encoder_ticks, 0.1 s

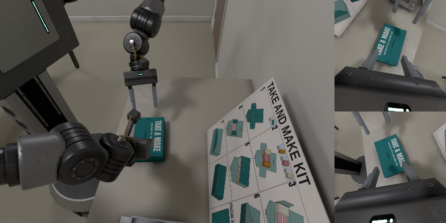R joints 96 26 -119 93 -28 29 -120, 521 -52 894, -20 63 -75, 95 30 0, 64. L joints 95 37 -121 131 -24 -33 -74, 459 86 893, 37 -56 -74, -83 -55 0, 64. Torso joints 706. Camera 766 -302 1397, -33 58 -74, 90 44 -5
3142,2339,693,3104,1729,2379,684,64,3129,2469,676,3537,1773,1677,1204,64,706

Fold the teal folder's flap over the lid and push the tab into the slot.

done
